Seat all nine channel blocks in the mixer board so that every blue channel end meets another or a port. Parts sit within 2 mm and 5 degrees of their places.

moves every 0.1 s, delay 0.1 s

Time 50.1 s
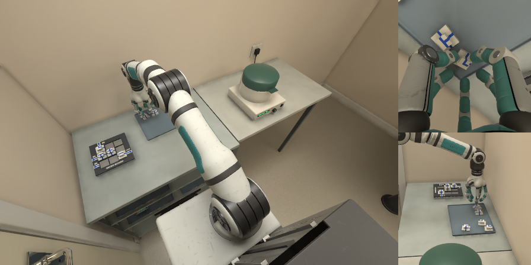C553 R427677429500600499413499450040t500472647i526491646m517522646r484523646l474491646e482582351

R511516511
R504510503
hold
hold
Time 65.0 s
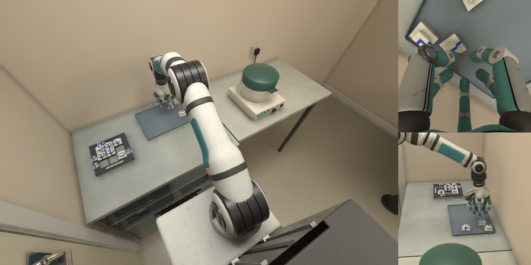C553 R452678443497600506406499465040t500472646i526491646m516523646r484522646l473491646e494576354

R504510503
hold
hold
hold
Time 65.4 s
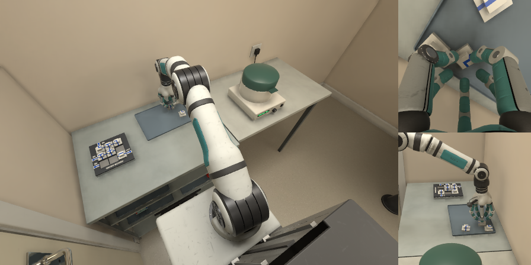C553 R455683447497600506406499466040t500472646i526491646m516523646r484522646l473491646e495580357

R500505499501501501500
R500511499
R501512500
R501508501t500501500i499501500m499499500r501499500l501500500
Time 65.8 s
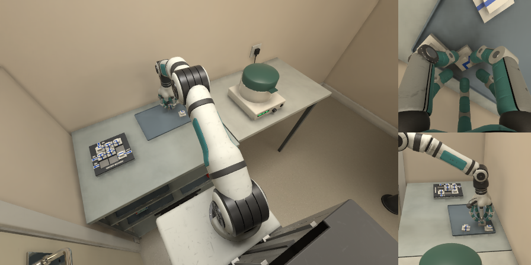C553 R455686446496600506406498467040t500472646i526491646m516523646r484522646l473491646e494582357

R501504500t500505500i496502500m497496500r503497500l504501500
hold
Rt500505500i495501500m497496500r503496500l504502500
Rt500505500i495501500m497496500r502496500l504502500
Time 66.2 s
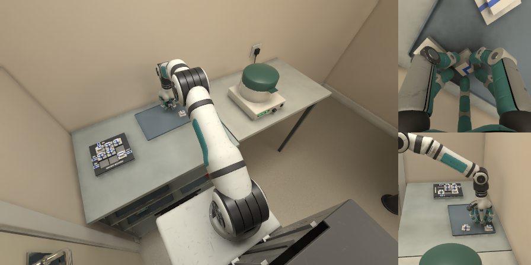C553 R455688447496600506406498466032t500476646i523493647m514519646r486520646l476492646e494583357

Rt500505500i495501500m497496500r502496500l504502500
Rt500505500i495502500m497496500r503496500l505501500
Rt500505500i495502500m497496500r503496500l505501500
Rt500499500i495502500m500500499r500500499l505501500
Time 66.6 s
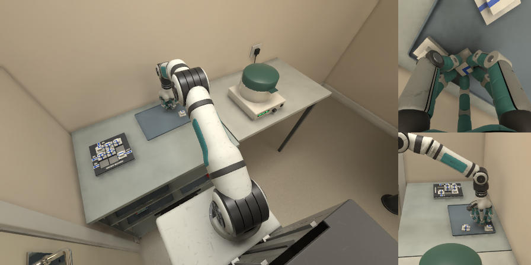C553 R455688447496600506406498466024t500481647i518494647m512516647r488517647l480494647e494583357

Rt500499499i499500499m500500499r500500499l503501500
Rt500508496i491503495m494491495r506492495l507502496
R501498499t500514494i484505490m489485491r511485491l515505491
R501489499t500517491i478507486m486481487r514481487l521507486
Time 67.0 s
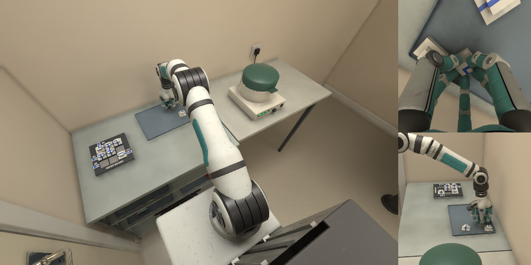C553 R455688447496600506406498466021t500482647i517495647m510515646r489516646l483494647e494583357

R500478499m488482487r512482488
R496467493500504500500m489482488
R489463483500508500500r510483489l519505488
R478472469499515500500
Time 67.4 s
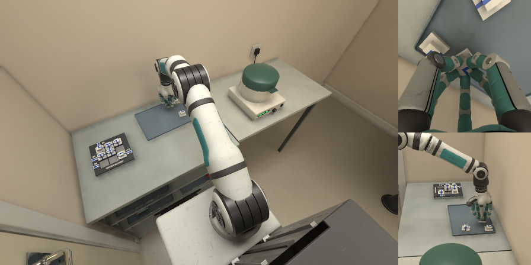C553 R454680445496600507405498469019t500482646i516495646m509515646r491515646l484495646e495578355

R469486457499522500500
R465496451499525500500
R465498450499525500500
R465499451499525500500
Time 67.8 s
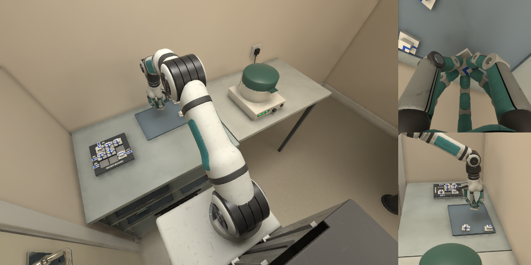C553 R442672429498600507400498497019t500482647i516495646m509514646r490514646l484495646e490566345

R465498452499525500500
R466499451499525500500t500516491i479505487m490481488r510482489
R466499451499526500500
R465499451500526500500
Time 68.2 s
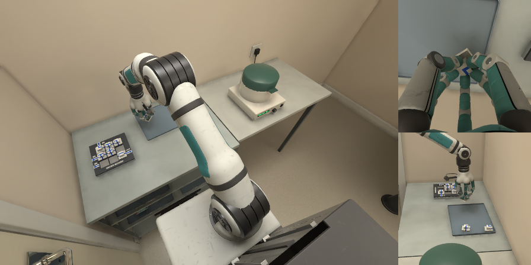C553 R425672405501600506408499538019t500482647i516495646m509514646r490514646l483495646e482559333

R465499451500525500500
R466499451500525500500
R466499452500525500500
R469503455500523500500
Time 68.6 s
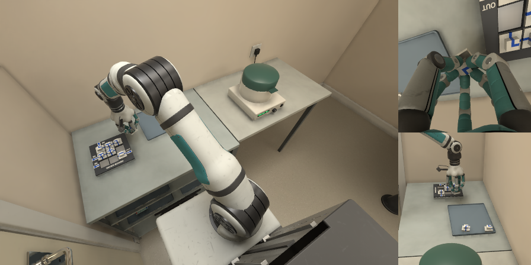C553 R411672387504600506425499566019t500482647i516495646m509514646r491514646l483495646e476558326

R473507461500520501500
R482512474500514501500
R491514487500508500500m491481487r509482488l519504488
R498509495
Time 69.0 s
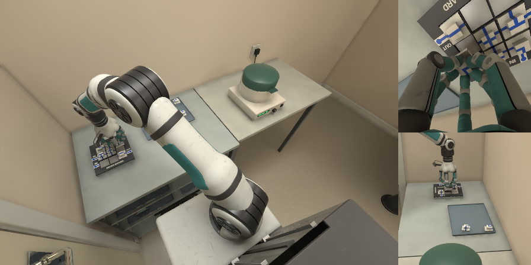C553 R399677370506600505449498586019t500482647i516495646m509514646r491514646l484495646e469561320

hold
R502499500500500501500
hold
R501499500
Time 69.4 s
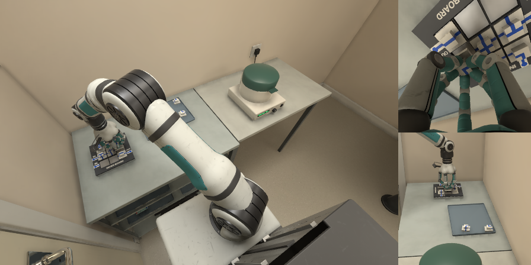C553 R399678369506600505450498587019t500482647i516495646m509514646r490514646l484494646e469561320

Rt500517490i479505487m492481488r508482489l519505489
R500505500498499500500
R500510500496499500500
R501512501
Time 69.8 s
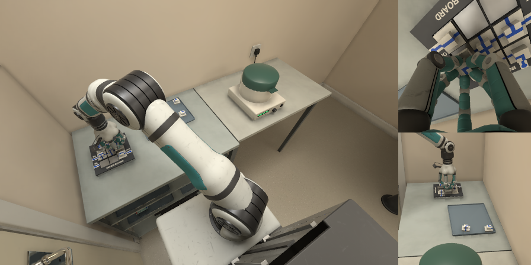C553 R398680369505600503449500586019t500482647i516494646m509514646r490514646l483494646e468562321

R501510500t500514493i484504491m494486492r506486492l514504492
R501508499t500505498i494501498m498495498r502495498l505501498
R501505499t500499500i501500500m501500500r500501500l499500500
R501502500
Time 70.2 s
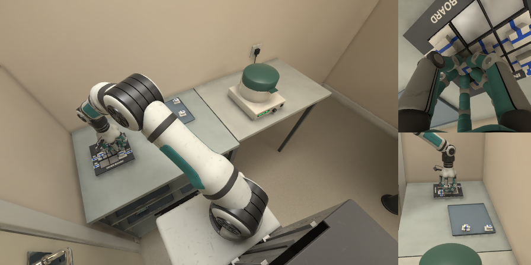C553 R398685369506600502449502586021t500480647i517494647m510515647r490515646l482494647e466565322

Rt500500499m501500499r500500499
Rt500500499i501500499m501500499r499500499l500500499
Rt500498500i503499500m502502500r498502500l498499500
Rt500497500i504499500m502503500r497503500l497499500
Rt500497500l497499500
Rt500499500i505499501m501501500r499501500l499500500
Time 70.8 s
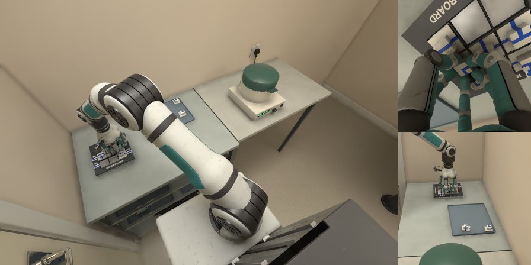C553 R398685370505600501449501586026t500478647i518494646m512517646r488517646l480493647e466565322

hold
Ri506499502
hold
Ri506498502
Ri507498502
R501498499i507498503
R501489499
R503480501
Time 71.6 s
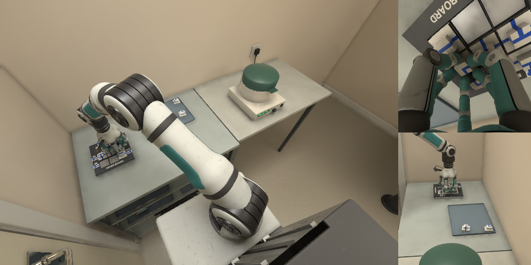C553 R399684369505600501449502586029t500477647i520493646m512518646r487518646l479493647e466565322

R514476511500501501500
R528479522500502501500t500499499i500500499m502502500r499501500l498499500
R540486531500503501500t500495500i502500499m504505501r497504501l495498500
R545494536500504501500
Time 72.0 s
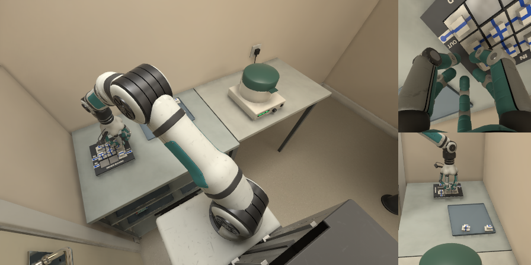C553 R408675378504600502451501587032t500475646i525492647m514519646r486519646l477492646e474558324

R547499538500504500500t500497500l496499500
R548499538500503500500m501501500r499502500
R548499537500503501500
R548499537500504501500
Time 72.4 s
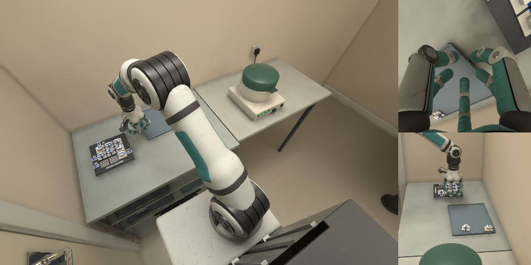C553 R428675395503600501456501590039t500472646i527491647m516522647r484522647l474491646e484556331

R547499538500504501500
R547499538500504501500
R548499538500504501500
R548499538500504500500
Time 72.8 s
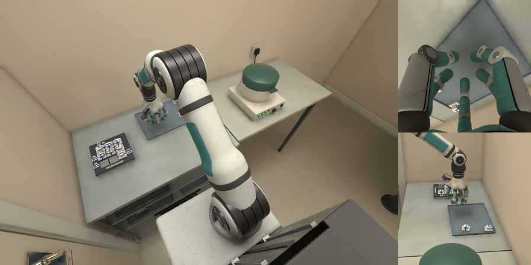C553 R448675411501600500462500592039t500472646i527491647m516522647r484522646l473491647e493557338

R547499538500503500500
R546501537500503501500
R543505534501503501500
R538511529501503500500
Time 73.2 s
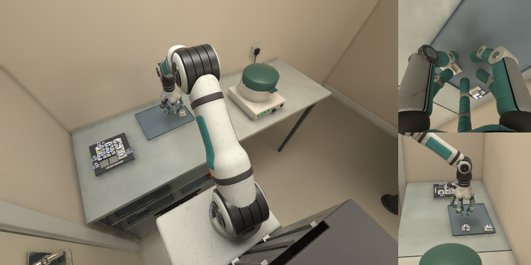C553 R468677427500600500466500594039t500472646i527491647m516522647r484522646l473491647e501561347

R524515518500502500500
R511517508
R504510502
hold
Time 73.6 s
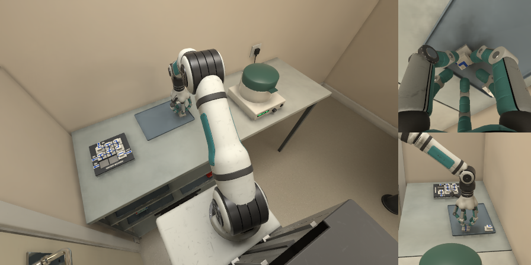C553 R474683433500600499468501595039t500472646i527491647m516522647r484522646l473491647e503566351

hold
R500500499
hold
R500505499501501500500
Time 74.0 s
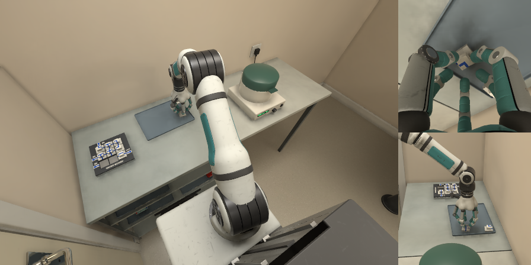C553 R474683433500600500468500595039t500472646i527491647m516522647r484522646l473491647e503566351

R500510499
R500511499
R501508500t500501500i497501500m499498500r501499500l501501500
R501504499t500505500i494502500m497496500r503496500l504502500
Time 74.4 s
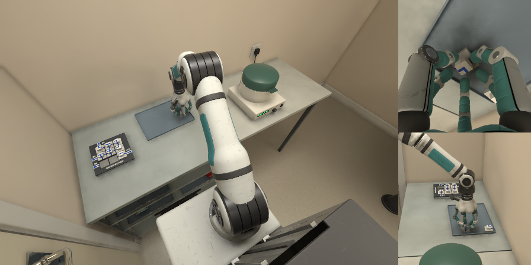C553 R474687433500600500469500595039t500472646i527491647m516522647r484522646l473491647e502567352

R501502499m497496500
Rt500505500i494502500m497496500r503496500l505501500
Rt500505500i494502499m497496500r503496500l505501500
Rt500505500i494502499m497496500r503496500l505501500
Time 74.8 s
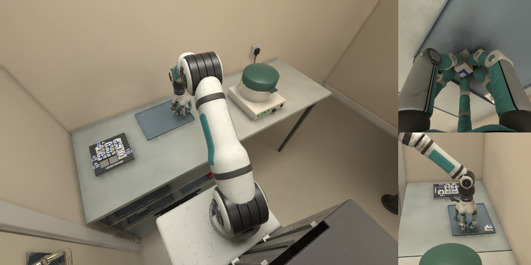C553 R474688433500600500469500595027t500479647i519494647m513517647r487518647l478493647e502568353

Rt500505500i494502500m497495500r503496500l505502500
Rt500500499m498497500r503495500l505502500
Rt500503499i496501498m497496498r502496498l504501498
Rt500509495i489504492m492489492r507490493l511504493
Rt500515493i482506487m488483488r511484488l518506488
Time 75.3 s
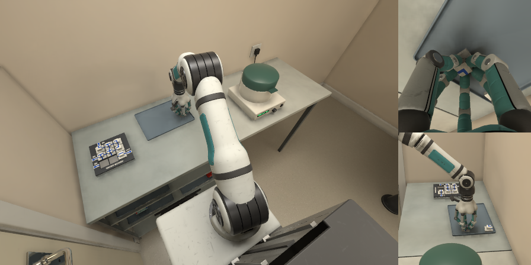C553 R474688433500600500469500595023t500480647i516495648m511516648r489515648l481494648e502568353

R501498499t500516491i480507486m488482486r512483487l520507487
R501489499t500511494i486504492m493488492r507489492l514504492
R500478499r507489493
R493466493
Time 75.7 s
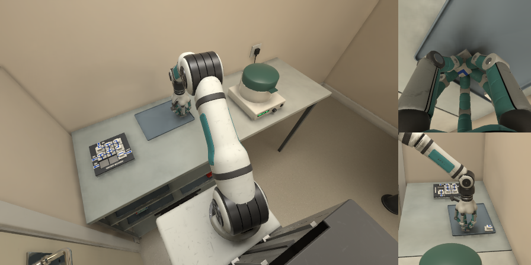C553 R474685432500600500469500595019t500482646i515496646m509515646r490514646l483495646e503566351

R485462485500499500500m494487493
R472472472500497500500
R462487462500497500500
R457496457499497500500
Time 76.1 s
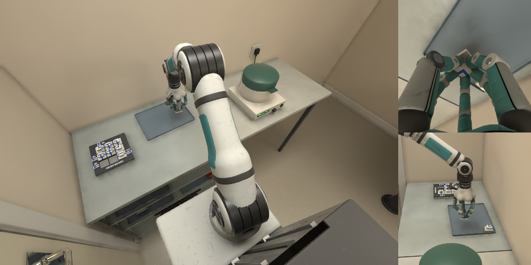C553 R467673426500600501467499594019t500482646i515495646m510515646r491515646l483495646e501559345

R456499456499496500500t500511494i485504491m493486492r507487493l515503492
R456499456500496500500i486503492m494487493r506488494l514503493
R457499456500497501500r506488493
R457499457500497501500i485504491m494486492r507487492l515503492
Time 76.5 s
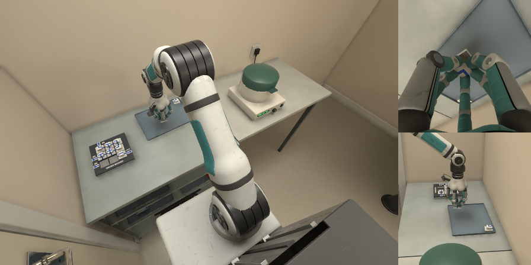C553 R446672405500600501461499592019t500482646i515495646m510514646r490514646l482494646e492552333

R457499457499497501500i486503492m494487492r506488493l514503492
R457499457499496500500
R457499457500496500500m495487493
R457499457500497501500
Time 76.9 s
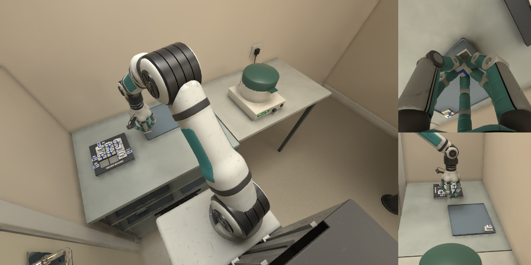C553 R429673389500600500457500590019t500481646i515495646m510514646r490514646l482494646e486551327

R458498457499497501500
R458499457499496501500t500513494i484504491m494485492r507487492l516503491
R457500457500496501500t500511494i486504492m495487493r505488493l514503492
R460503460500497500500
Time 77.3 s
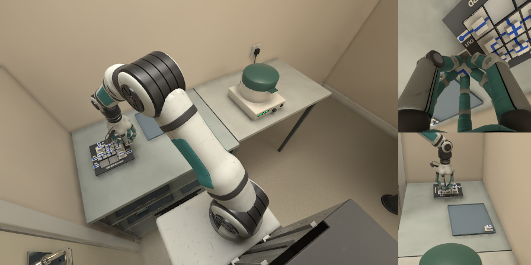C553 R410673370500600500453500588019t500481646i515495646m510514646r490514646l483494646e478552319

R466506465500498500500
R478512476499498501500t500512494r505489494
R489514488
R497509496t500513493i483504490m494486491r506487492l516503491
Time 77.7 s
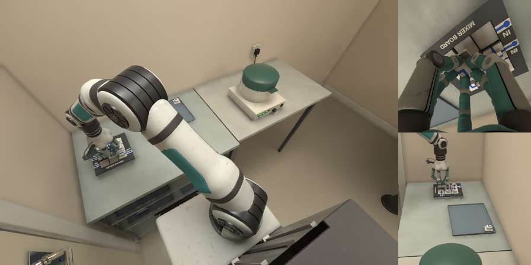C553 R396676355500600500449500586019t500481646i515495646m510514646r490514646l483494646e470556314

Rt500512494i485504491m495487493r505489494l514503492
hold
Rm496488494
R501499500
hold
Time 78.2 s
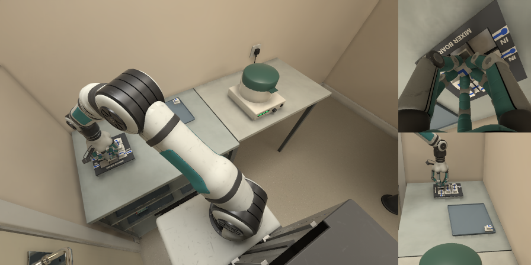C553 R394678354499600500449500586019t500481646i515495646m510514646r490514646l483494646e469557314

R501502500
R501508500499501499500
R502512501498501498500
R502512501
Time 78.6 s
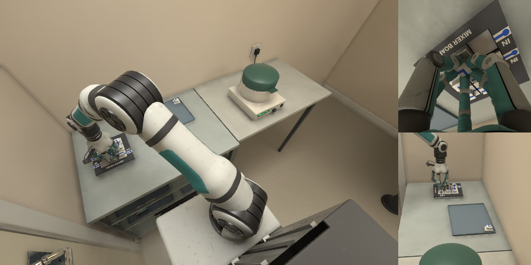C553 R394681354500600499450501586019t500481646i515495646m510514646r490514646l483494646e468559315

R502509500t500506497i492502496m498494497r502494497l507501496
R501506499t500499500i499500500m500499500r500499500l501500500
R501504499i501500500m500501500r500501500l499500500
Rm501501500r500501500
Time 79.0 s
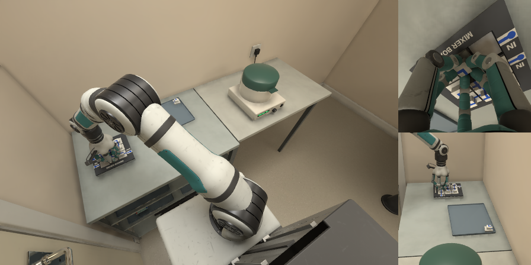C553 R394685355501600498450502586022t500479647i516494647m510515647r490515647l481493647e466562316

Rt500500499i501500499r499501499l500500499
Rt500499500m501501500l499500500
Rt500497500i503499500m502502500r498502500l497499500
hold
Rt500499500i502499500
Rl497499501
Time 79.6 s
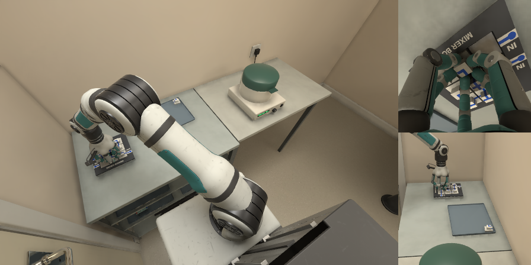C553 R394685354501600498450502586028t500477647i520493646m512517647r488517646l480493645e466562316

Rt500501500
Rl496498501
hold
Ri499500500
Rl496499501
R501494500
R501485500l496499502
R506477507i501500500l498500501
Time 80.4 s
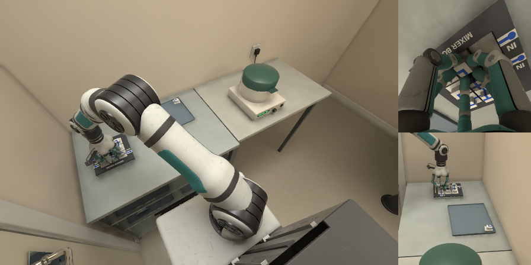C553 R395684354501600498450502586028t500478647i519493646m513518647r488518646l477492646e467560316

R515475519501501500500i502500500m501501500r499501500l501501500
R524481533502501501500t500496500i505499500m503503500r497503500l499500500
R530490543502501501500t500494500i507498500m504505500r496505500l497499500
R534497548502502501500t500495500l497499500
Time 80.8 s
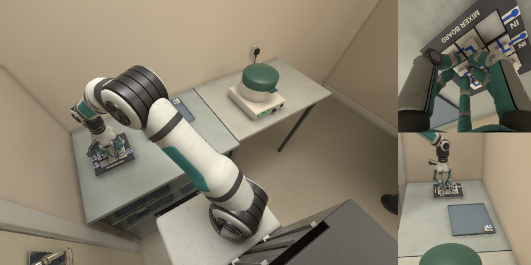C553 R400676363501600500450501587030t500477647i521493646m513518647r487518646l476492647e472557318

R534499550502502501500
R535499549502502501500
R535498549502501500500i501500501
R535498549503501500500
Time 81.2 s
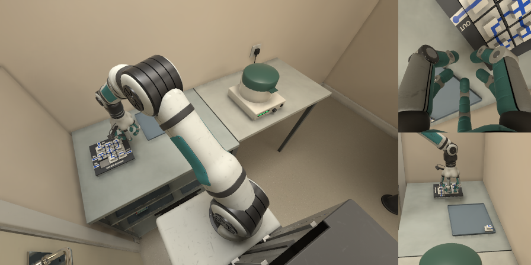C553 R414675384499600502453498588040t500472647i526491646m517522647r484522646l474491647e478556326

R535499549503502501500
R535500549503502501500
R535499549503502501500
R534499550
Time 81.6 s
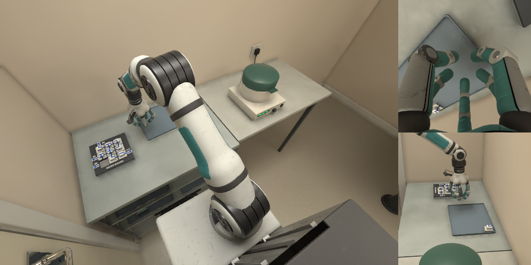C553 R430675408498600506455494589040t500472647i527491647m517523647r484523646l474491647e486560337

R534499549502501501500
R535499549503502501500
R535499549503502501500
R535499549503501501500
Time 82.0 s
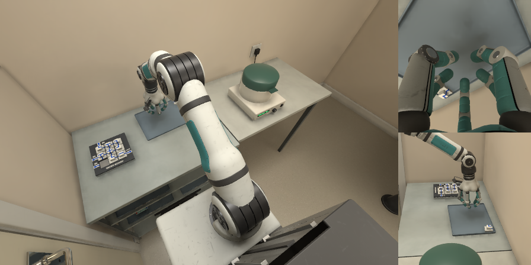C553 R444675430497600509457491590040t500472647i527491647m517523647r484523646l474491647e492567347

R535499549503501501500
R533502547503502501500
R530509542
R522514531502501501500
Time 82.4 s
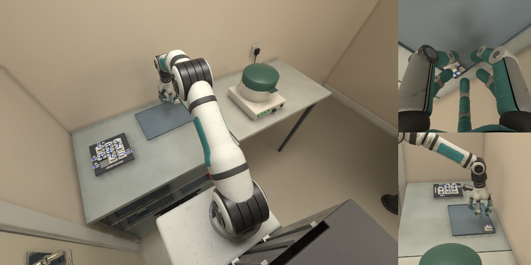C553 R457676449495599512459488590040t500472647i527491647m517523647r484523646l474491647e497575354

R513516517
R505512507
R502506501
hold
